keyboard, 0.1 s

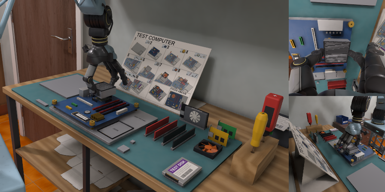R -136 418 1063, 7 99 8, 68 -11 73, 69, tips 0 -49 175, 30 102 174, 0 44 177, -30 94 177. Base. Camera 514, 3 39 92, 100 -8 0

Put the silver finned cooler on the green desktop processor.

> a1 w2 x14
